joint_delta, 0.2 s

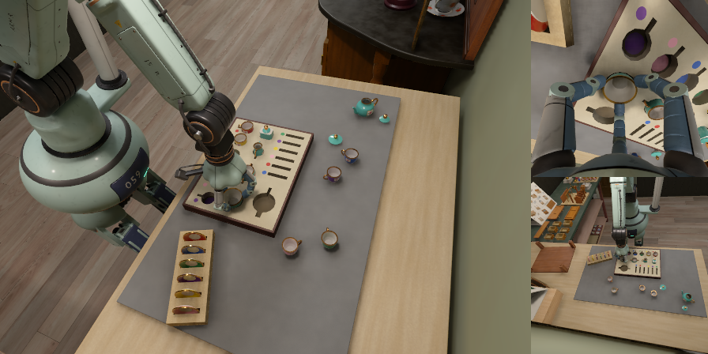R joints 0 25 123 -1 26 -92, 384 -6 53, -1 -1 -100, -5 100 -1, 46, tips 0 -30 146, 27 16 146, -27 15 147. Torso joints 280. Base. Camera 660 -344 682, -28 53 -80, 93 36 -8

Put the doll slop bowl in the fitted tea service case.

R500501500500499500486t500501500i499499500m501499500
